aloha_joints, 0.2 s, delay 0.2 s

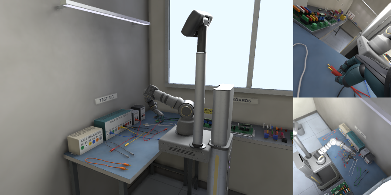R joints -13 65 -61 87 32 88 141, 364 -221 71, 0 -11 -99, -97 23 -3, 7, tips 13 29 104, 17 49 105, 4 48 105. Torso joints 578. Base. Camera -322 1138 625, 50 -84 -22, -86 -51 -2
[-0.230, 1.141, -1.068, 1.523, 0.557, 1.529, 2.462, 0.08, 0.013, 0.029, 0.104, 0.017, 0.049, 0.105, 0.004, 0.048, 0.105, 0.578, 0.000, 0.000, 0.000]

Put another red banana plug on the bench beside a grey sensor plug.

[-0.231, 1.138, -1.071, 1.522, 0.554, 1.534, 2.462, 0.00, 0.014, 0.043, 0.099, 0.017, 0.039, 0.101, 0.004, 0.043, 0.103, 0.578, 0.000, 0.000, 0.000]
